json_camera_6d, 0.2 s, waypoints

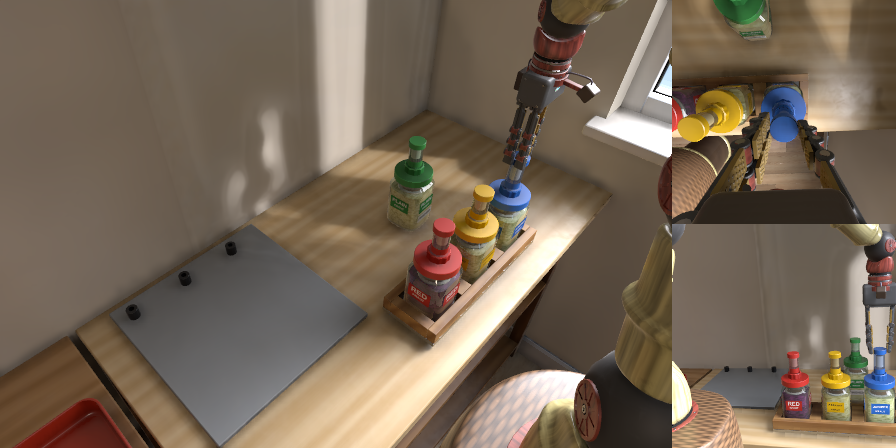R 375 -145 982, 1 72 70, 70 -50 51, 36. Base. Camera 854, -1 -72 -70
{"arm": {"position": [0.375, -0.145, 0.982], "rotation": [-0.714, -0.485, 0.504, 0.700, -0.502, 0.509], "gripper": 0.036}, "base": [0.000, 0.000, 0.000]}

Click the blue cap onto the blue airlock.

{"arm": {"position": [0.374, -0.142, 0.986], "rotation": [-0.715, -0.485, 0.504, 0.700, -0.502, 0.509], "gripper": 0.026}, "base": [0.000, 0.000, 0.000]}
